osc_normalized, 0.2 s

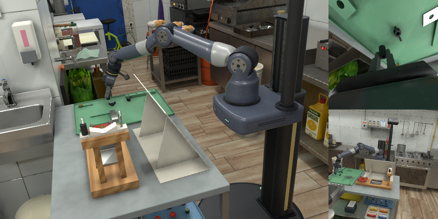R 608 -493 911, 36 -10 -93, 26 97 0, 18. Base. Camera 707 1128 1556, -22 -87 -43, -95 29 -8

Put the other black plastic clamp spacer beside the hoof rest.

[0.007, 0.105, 0.160, -0.004, 0.012, 0.066, 0.76, 0.000, 0.000, 0.000]
